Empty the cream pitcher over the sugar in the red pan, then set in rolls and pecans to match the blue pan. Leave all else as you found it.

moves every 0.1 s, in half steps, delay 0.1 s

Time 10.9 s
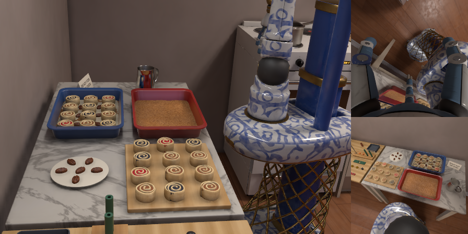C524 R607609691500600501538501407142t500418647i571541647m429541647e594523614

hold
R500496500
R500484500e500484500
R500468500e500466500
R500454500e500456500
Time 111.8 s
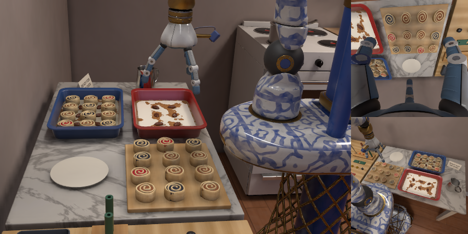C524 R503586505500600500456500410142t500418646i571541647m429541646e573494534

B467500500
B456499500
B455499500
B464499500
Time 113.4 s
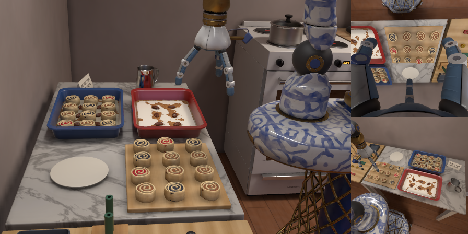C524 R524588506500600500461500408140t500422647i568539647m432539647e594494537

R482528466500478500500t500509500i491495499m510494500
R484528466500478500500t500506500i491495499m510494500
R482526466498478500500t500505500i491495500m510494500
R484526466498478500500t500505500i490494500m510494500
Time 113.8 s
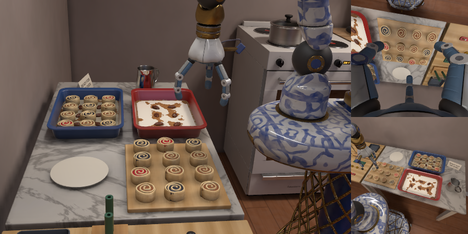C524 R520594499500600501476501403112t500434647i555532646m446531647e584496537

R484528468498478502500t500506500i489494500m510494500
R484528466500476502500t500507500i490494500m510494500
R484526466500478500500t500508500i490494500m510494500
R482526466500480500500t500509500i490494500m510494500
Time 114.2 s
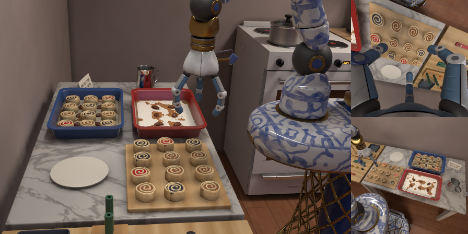C524 R516600492500600501493501400088t500442647i543525647m458524647e574499536

R482528468498482500500t500509500i496498500m504498500
R484528468498482500500t500509500i496498500m504498500
R484528468500482502500t500511500i497498500
R484530468500482502500t500503499i494497499m506497499
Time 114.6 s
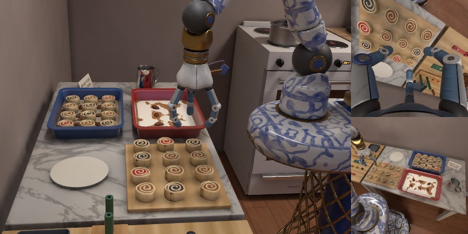C524 R513606485501600500506500400070t500454647i536521647m465521647e565503534

R486530468500482500500t500511497i483490495m517490495
R486530468498482500500t500503500i500500501m499500500
R486532470498480500500t500508499i494497499m505497499
R486532472500478500500t500498501i508504502m492505502
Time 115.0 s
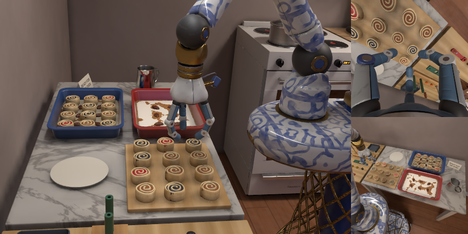C524 R509612478500600500520500402052t500462646i528516646m472516645e557508531

R486534474500478502500t500498501i506503501
R486534474498478502500
R488534476498478500500
R490534478500478500500
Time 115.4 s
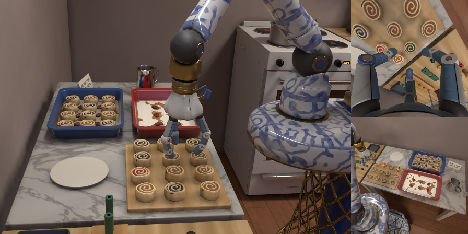C524 R506620473500600500536500407061t500461647i533519647m467519646e549513527

R492536480500480502500
R492540486
R494542488
R496542492
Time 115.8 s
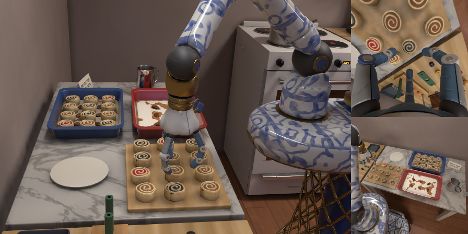C524 R504628469500600500546500411061t500461647i534519647m467519646e544519524

R498538496500500500500
R500524500
hold
hold
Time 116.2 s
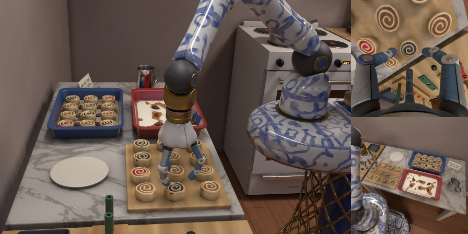C524 R504635468500600500546500411061t500461647i534519647m467519646e541523521

hold
hold
hold
R502518506
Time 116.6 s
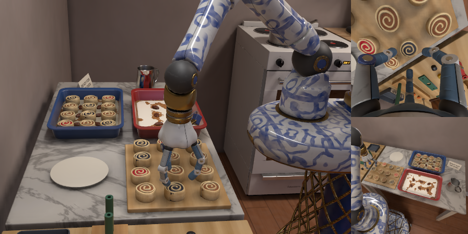C524 R504635468500600500546500411061t500461647i534519647m467519646e541523521

R504536510498500500500
R504544508
R502542504
R500538502
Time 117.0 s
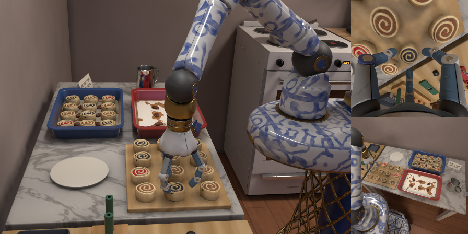C524 R504642469500600499546499411061t500461647i534519647m467519646e539525521

R500530500
R500516500
hold
hold
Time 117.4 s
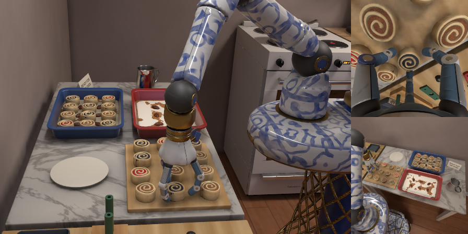C524 R504647469500600499546499411061t500461647i534519647m467519646e537529519

hold
hold
Rt500506500i495497500m504497500
Rt500511500i490494500m509494500
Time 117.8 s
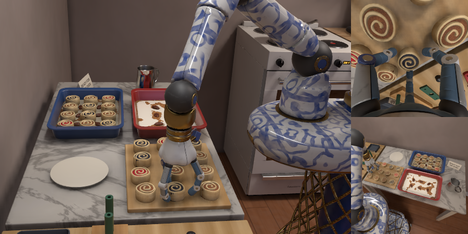C524 R504647469500600499546499411061t500461647i534519647m467519646e537529519

Rt500502500i497498500m502498500
Rt500502499i497498499m503498499
Rt500505500i496498500m503499500
Rt500505500m504498500
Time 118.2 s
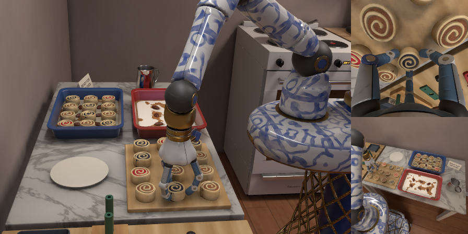C524 R504647469500600499546499411048t500467646i528516647m472516646e537529519

Rt500504500
Ri497499499
Rt500503499i497498498m502499499
hold
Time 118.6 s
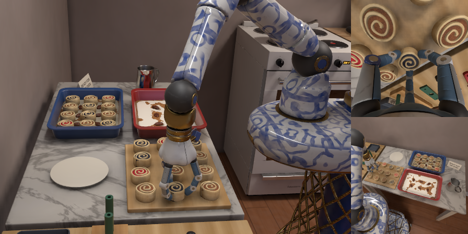C524 R504647469500600499546499411042t500471647i525514647m474515647e537529519

R500496500
R500486500502498500500i498499500
R500468500
R500446500
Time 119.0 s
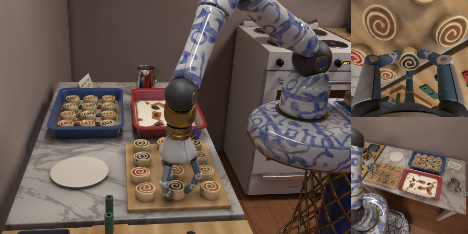C524 R504645469500600500547500412040t500472646i524514646m475515646e537528519

R496430524
R490428560500498500500
R482444596
R476470618500498498500
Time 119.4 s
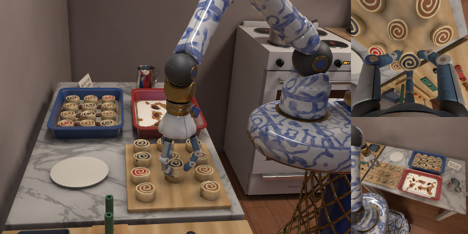C524 R503631478499600500548500412040t500472646i524514646m475515646e542520526

R474490626500496498500
R474498628500496500500
R476500630502496500500
R476500630
